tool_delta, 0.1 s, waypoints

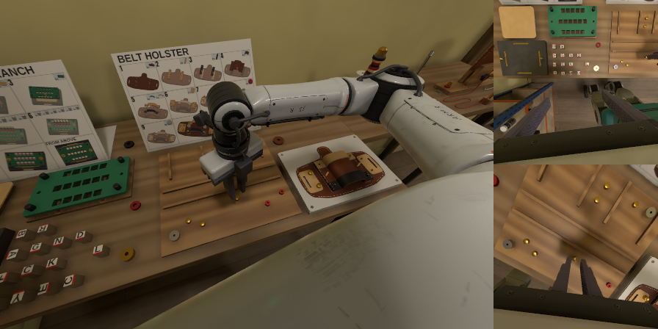R -27 429 248, 0 100 0, 77 0 64, 23. L -378 160 0, 0 100 0, 90 0 43, 128. Base. Head -25 52. Camera 474, 0 79 62, 100 0 0

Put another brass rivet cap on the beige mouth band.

R500500504500500499500 L500499500 B501500500 E501500
